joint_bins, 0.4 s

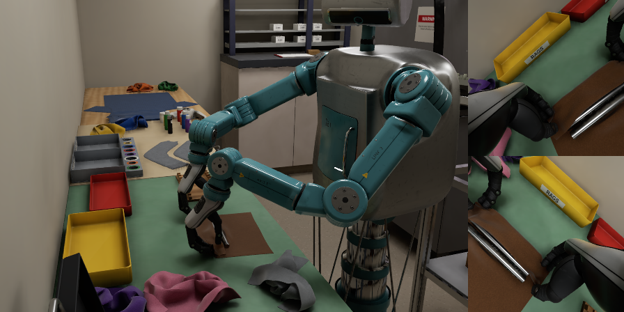R joints 63 26 -70 87 53 -82 57, 492 -103 34, -42 7 -91, 91 2 -42, 40, tips 15 19 124, 21 74 125, 4 75 125. L joints 46 13 -41 84 28 -92 38, 517 100 31, -34 -6 -94, -94 3 34, 16, tips 15 -30 124, 21 -61 126, 4 -62 125. Torso joints 340. Base. Camera 749 1102 589, -27 -91 -31, -96 28 0

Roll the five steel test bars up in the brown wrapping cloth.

127 130 128 134 128 126 131 106 128 128 128 128 128 128 128 128 128 129 127 128 123 128 131 126 11 128 124 128 128 132 128 128 133 128 128 128 128 128
